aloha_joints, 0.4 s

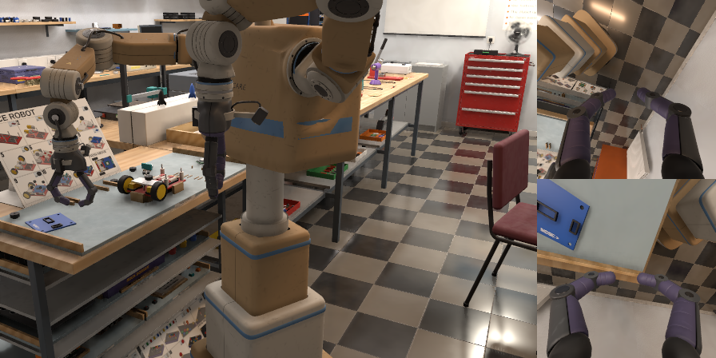R joints 94 22 -112 81 -70 8 19, 431 -223 109, -3 1 -100, -65 76 2, 28, tips 0 -23 130, 0 22 131. L joints 140 46 -122 128 -75 29 37, 308 308 301, 0 -1 -100, 63 78 -1, 31, tips 0 24 146, 0 -23 147. Torso joints 611. Base. Camera 691 1039 588, -53 -79 -32, -83 55 2
[2.436, 0.810, -2.125, 2.232, -1.305, 0.509, 0.653, 0.24, 0.000, 0.024, 0.146, 0.000, -0.023, 0.147, 1.636, 0.380, -1.957, 1.417, -1.223, 0.133, 0.331, 0.22, 0.000, -0.023, 0.130, 0.000, 0.022, 0.131, 0.611, 0.000, 0.000, 0.000]

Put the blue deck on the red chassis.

[2.436, 0.809, -2.125, 2.231, -1.305, 0.509, 0.652, 0.25, 0.000, 0.024, 0.146, 0.000, -0.024, 0.147, 1.569, 0.464, -1.889, 1.331, -1.266, 0.084, 0.719, 0.23, 0.000, -0.023, 0.130, 0.000, 0.023, 0.131, 0.611, 0.000, 0.000, 0.000]
